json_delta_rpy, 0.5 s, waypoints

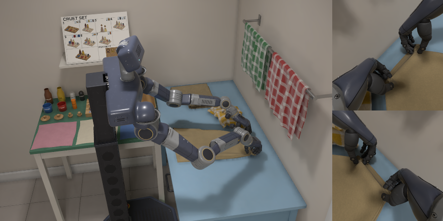R 673 -50 800, 0 15 -99, 95 31 4, 13, tips 15 30 125, 21 57 126, 4 57 126, -12 56 122, -28 59 109. L 683 87 800, -2 -15 -99, -90 44 -5, 15, tips 15 -30 125, 21 -58 126, 4 -63 126, -13 -58 122, -27 -56 109. Base. Camera -25 -1416 2117, 13 81 -57, 98 -19 -4

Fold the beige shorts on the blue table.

{"right": {"position": {"x": -5.1, "y": -1.7, "z": -3.4}, "rotation": {"roll": -0.2, "pitch": 0.4, "yaw": -0.1}, "grip": 0.00, "thumb": {"thumb_x": 2.5, "thumb_y": 32.6, "thumb_z": -12.5}, "index": {"index_x": -1.5, "index_y": -21.0, "index_z": -7.6}, "middle": {"middle_x": 0.9, "middle_y": -12.4, "middle_z": -4.3}, "ring": {"ring_x": -0.1, "ring_y": -9.8, "ring_z": -0.4}, "little": {"little_x": 0.8, "little_y": -9.8, "little_z": 0.1}}, "left": {"position": {"x": -5.5, "y": 1.9, "z": -3.9}, "rotation": {"roll": 0.3, "pitch": 0.5, "yaw": 0.1}, "grip": 0.00, "thumb": {"thumb_x": 1.2, "thumb_y": -20.0, "thumb_z": -5.7}, "index": {"index_x": -1.6, "index_y": 16.1, "index_z": -4.8}, "middle": {"middle_x": 0.0, "middle_y": 8.4, "middle_z": -2.2}, "ring": {"ring_x": -0.1, "ring_y": 9.4, "ring_z": -0.1}, "little": {"little_x": -0.1, "little_y": 6.6, "little_z": 0.0}}, "base": {"forward": 0.0, "left": -0.2, "turn_left": 0.0}}
